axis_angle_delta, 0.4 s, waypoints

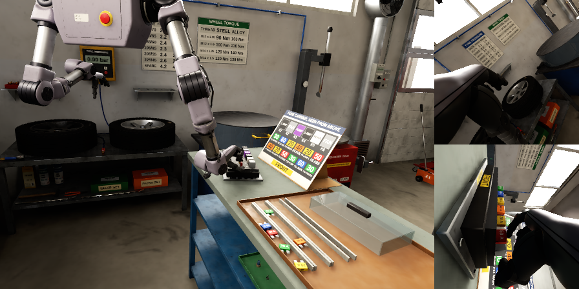R 143 -536 72, 30 -85 -42, 92 15 36, 24, tips 15 21 108, 24 76 110, 5 43 74, -11 40 66, -27 37 59. L 409 287 309, 47 8 -88, -88 10 -46, 96, tips 15 12 123, 26 -105 124, 5 -106 125, -16 -106 122, -40 -102 103. Base. Camera -1007 -579 508, 95 14 -29, 16 -99 5

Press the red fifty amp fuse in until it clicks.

right position: -0.2 0.2 -0.6; rotation: -0.11 0.99 0.07 1.4; gripper: 2.0; thumb: 0.0 0.0 0.0; index: -0.1 -0.9 -0.1; middle: 0.0 0.0 -0.1; ring: 0.0 0.0 0.0; little: 0.0 0.1 -0.1
left position: -0.1 0.1 0.0; rotation: 0.89 0.44 -0.11 0.1
base: 0.0 0.0 0.0
